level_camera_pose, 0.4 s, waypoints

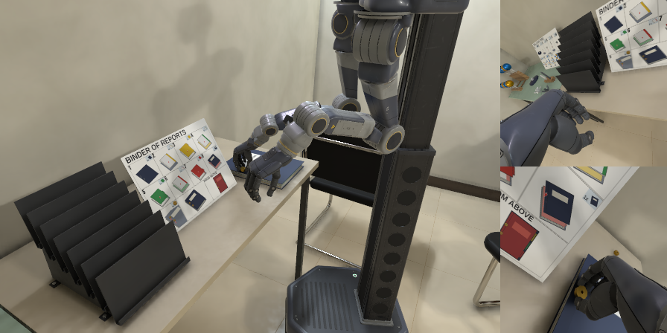R -35 695 1308, 1 100 0, -88 1 48, 16, tips 13 31 124, 21 63 125, 4 62 125, -13 59 122, -28 61 109. L 31 498 794, 0 100 0, 99 0 17, 20, tips 15 -29 124, 21 -64 126, 4 -64 125, -12 -65 122, -28 -67 109. Base. Camera 739, 0 47 88, 100 1 0
R491674577501600500412501548016t500500500i500500500m500500500r500500500l500500500 L508624449500600500599500517020t500500500i500500500m500500500r500500500l500500500 B500500500

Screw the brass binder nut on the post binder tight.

R490674578500600500457500590002t505516496i500493498m500497499l500501500 L508625449500600500599500517019
